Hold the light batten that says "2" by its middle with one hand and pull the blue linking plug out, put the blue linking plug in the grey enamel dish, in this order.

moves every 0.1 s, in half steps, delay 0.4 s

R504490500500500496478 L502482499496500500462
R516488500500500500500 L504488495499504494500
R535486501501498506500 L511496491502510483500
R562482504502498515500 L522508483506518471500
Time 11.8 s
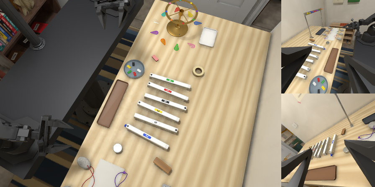C568 R430683275599516494488538408066 L464653381500537407407535514066

R588478505503496521500 L532514475510524462500
R610480506503496529500 L538522466513532454500
R629484511504496535500 L543528462515540445500
R639490512504496539500 L545534458513548442500
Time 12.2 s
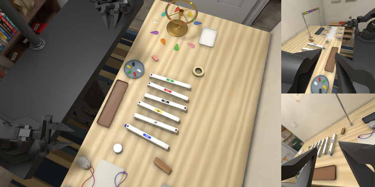C568 R432684275598519495488538408044 L464654381498539408410540519028

R644494518503496542500 L548538456512554440500
R643502517502496543500 L550538455506558441500
R643508519501498546500 L552538454501562442500
R639518521499500547500 L551538452494566446500
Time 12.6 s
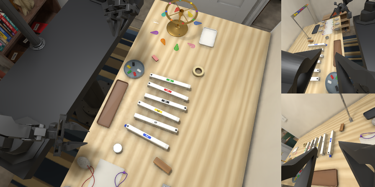C568 R448683276593536497482537409044 L469661377492549413431560540028

R636526528498498549500 L551538452489568449500
R630538525497500550500 L548538451482568453500
R621548522496502553500 L549536453476566454500
R610556522494506554500 L547532454472562459500
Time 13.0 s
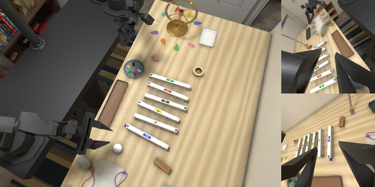C568 R469686277580559498474533409044 L476671371482558421472574561028

R596562523493506552500 L544528456467558463500
R577560522491506549500 L540522461466550469500
R560556521493506543500 L536516466468544472500
R542544517493506536500 L531508470471536478500
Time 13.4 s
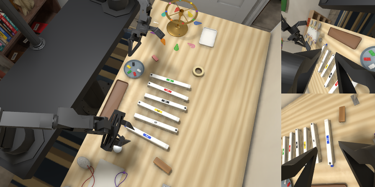C568 R488695281559581497465522409044 L482681364468560427519580557028

R530532515494506526500 L529500474476530482500
R521514513496504516500 L523494480480520486500
L517486486
hold
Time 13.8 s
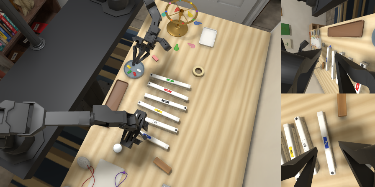C568 R499708283532594492457507410044 L487688359457556429547581535028

hold
R510480506
R509494508501502495500
R510512510503502494500
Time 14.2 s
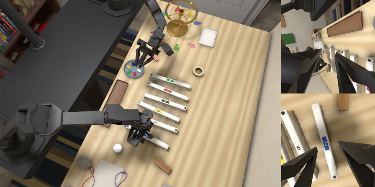C568 R501714284520597489455499411044 L490691357452554430556580523028

R510536513505502493500
R510556513505500493500
R512560509
R515554505504500495500
R514538501
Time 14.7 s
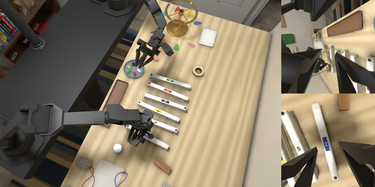C568 R502715284521597489454500411044 L490691357452554430556580523028

R513522499
R512506497
hold
hold
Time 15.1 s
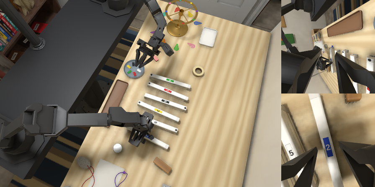C568 R503726286522597491455502411044 L490691357452554430556580523028

hold
R513480495499502494460
R513480495499502494460
R513480495499502494471
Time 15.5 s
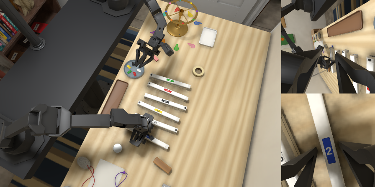C568 R503731286521597492455502411044 L490691357452554430556580523028

hold
hold
hold
R512464497 L504480486
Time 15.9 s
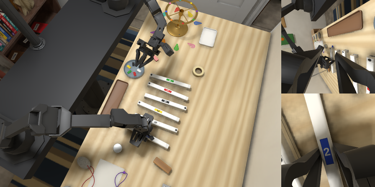C568 R503731286521597492455502411021 L490691357452554430556580523028

R512446500 L499484482
R511418503502502492500 L496486477
R511388515504502486500 L490486474
R509358539511506471500 L484486468492502498500
R503340565516512456500 L480488465
R490350598525516444500 L479492464
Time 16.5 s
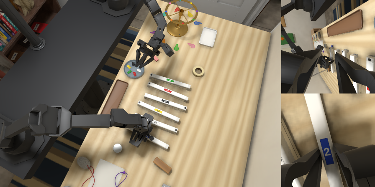C568 R502731286520598491454501411020 L490691357453554430556580523028

R481366619530516439500 L479492464
R478382621531516438500 L480492465
R477394612529514442500 L482490464
R482404593525514447500 L485488470494500497500
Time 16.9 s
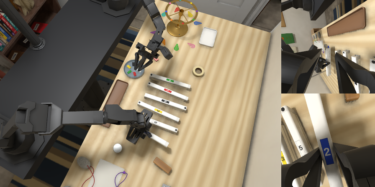C568 R502718290529595494450510414020 L488693353453553430556580523028

R485412578521510453500 L486486471
R489422562517508461500 L487484473492500498500
R493430548514504469500 L488484475
R496440533509502476500
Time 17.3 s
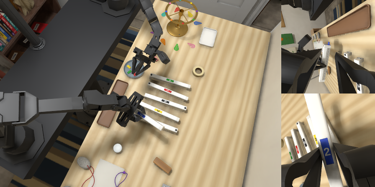C568 R498706307555584504448537423020 L486696350453553430556580523028

hold
L496476486
hold
L495476487
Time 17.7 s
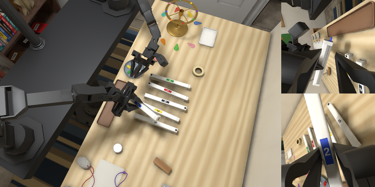C568 R495700316568573507451552430020 L484697347453553430556580522028

L487484485494502497500
L475494480495502496500
L460508475
L449516472495502496500
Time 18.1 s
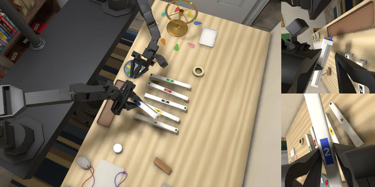C568 R495700317569572507452553431020 L484698347453553429556580522028

L443524468496504498500
L444528467498502497500
L456524463
L468512456
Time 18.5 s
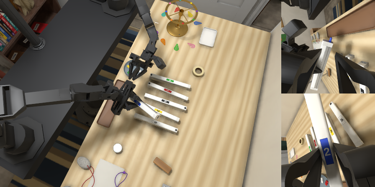C568 R495699317569572507452553431020 L481700345454553429557579522028

L481498458
L490488462
hold
hold
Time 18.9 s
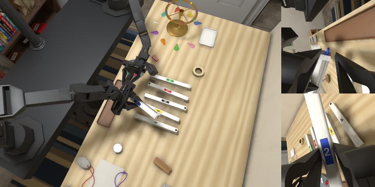C568 R495699317569572507452553431020 L473707341454555431559578522028

hold
hold
L495474487495502499472
hold
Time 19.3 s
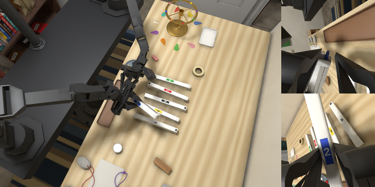C568 R495700317569572507452553430020 L472709337454555431559578522028

hold
hold
L498476489
hold
hold
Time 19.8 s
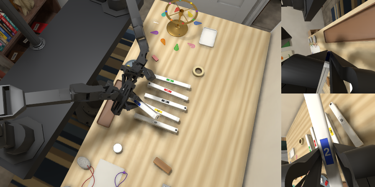C568 R495700317569572507452553430020 L471709337453555431559578522005

R510454490504502491500 L481478490496504500500
R516450472503504489500 L464482493497508499500
R521448456500508488500 L449484495497512499500
R526446441499510487500 L436488497498516497500
R530444427499512487500 L426490499498518497500
R531444418499514487500 L415492501499522498500
R533444409 L406494501501524497500
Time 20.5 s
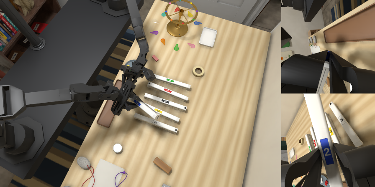C568 R495700317569572507452553430020 L471709337453555431559578522005

R535442401498516485500 L400494502
R534442399 L400494502
R534442399 L400494502500524500500
R534442399499518487500
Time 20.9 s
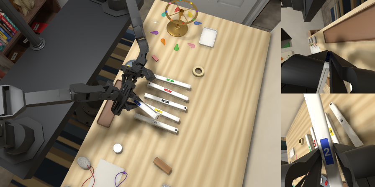C568 R495700317569572507452553430020 L471709337453556431560577522005

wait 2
R536442390499520487500 L391496503500526500500
R540440380496522486500 L383498505502528499500
R541440370 L375500507502530499500
R541438363496524486500 L367502510502532499500
R538438377 L378498508503528501500
L444492502
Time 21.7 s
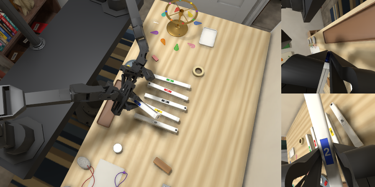C568 R495699317570571507453553429020 L471709337453556432561576521005

hold
hold
R510444510
hold
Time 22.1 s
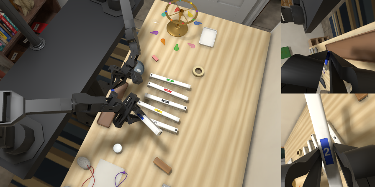C568 R499699299570571497445552434020 L454711338445558440564576514005

R511446507500498488500 L511484498
R513458499497494495500 L521482513501488502500
R514470492494490506500 L535480533505478501500
R516488479491486517500 L556472558511464503500
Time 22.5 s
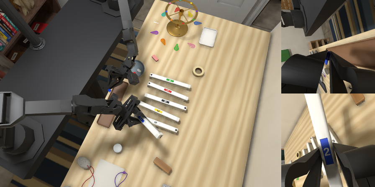C568 R499699298571571497445551434020 L453712339444558441564576514005

R517510465488486528500 L571454572514456504500
R518528455488486535500 L582454587516448504500
R518532455485484538500 L588462597518444503500
R517532458484482541500 L588472601518442503500
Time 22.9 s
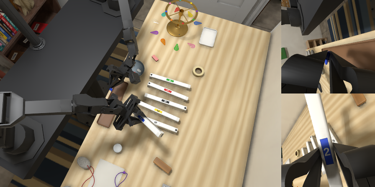C568 R499698299569573498447547429020 L455715342447561441562575521005

R517532461484480541500 L587480602520444502500
R516528463487480537500 L583486600518446503500
R517524465488482535500 L579488593517450502500
R516520468488484528500 L570490582514456501500
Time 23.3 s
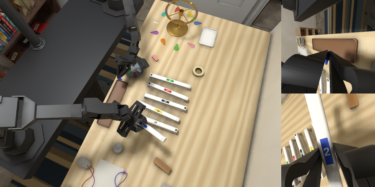C568 R500705292551586497446529421020 L466714356462567437551572547005

R516518472491488521500 L560492569512462500500
R515516482494492510500 L548492555509470499500
R514510488 L538490543506476499500
R514500492 L528486525
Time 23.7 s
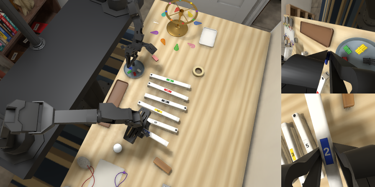C568 R501714287530595494451510413020 L478715372478575438531566569005

L518482511499492498500
hold
L508476498
R512480493 L508478498
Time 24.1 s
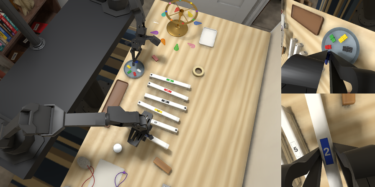C568 R502720285521597492455503411020 L485718382487580441518560578005

R515492494 L511494496
R515506494500498493500 L515512494496498498500
R515520494 L518536494
R512528493 L517554497500496500500
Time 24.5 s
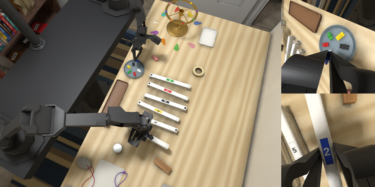C568 R502721285521597492455503411020 L486718383488581442517559579005

R508532493 L515556498501496502500
R507530492 L512550500
R507520492 L507536500
R507508492500502496500 L506522499500498500500
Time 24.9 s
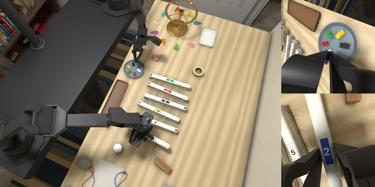C568 R503724285523597492455503411020 L487721382488580441519560578005

L504510500
hold
R505490493
hold
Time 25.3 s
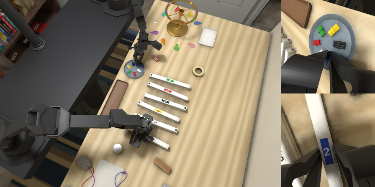C568 R503731285523597493456503410020 L488730382488581442518559579005

R506488494500502496524 L506496499498498501511
R507478496 L505492497497498499500
R512464500500500493500 L505486497
R512440505499500491500 L506478506496500498500
R509414508500498488500 L506470515495500499500
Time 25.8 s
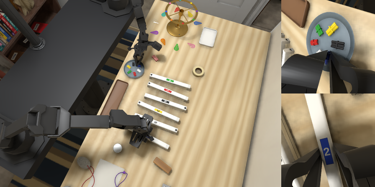C568 R503731285523597492456504410020 L488731382488581442517559579005

R500388512 L509462523
R486370515 L513450523
R461378516 L514432524
R441392513 L513418527
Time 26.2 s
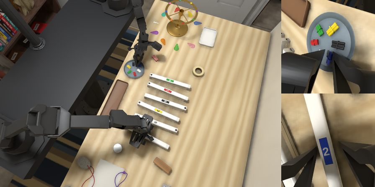C568 R503732285523597492456503410044 L488731382488581442517559579016

R434406510 L513402531
R439420507 L513394531
R460436507 L513396531
R481450507 L513406527
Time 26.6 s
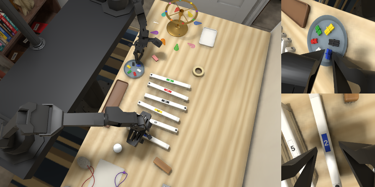C568 R500721286524597492456504410044 L488727386487581442517559579016

L511430519
hold
L508470502
hold
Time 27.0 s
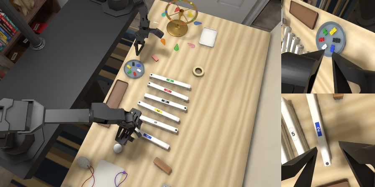C568 R490713286524597492456504410044 L489714391487580442516560579016

hold
hold
hold
hold
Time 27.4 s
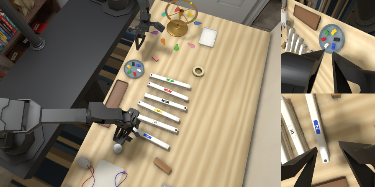C568 R488712286524597492457504410044 L490708394487581442517559579016

hold
hold
hold
hold
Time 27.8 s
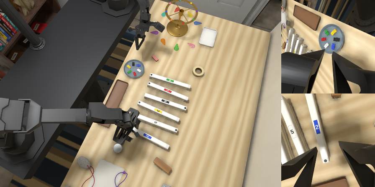C568 R488712286524597492457504410044 L490708394487581442517559579016

hold
hold
hold
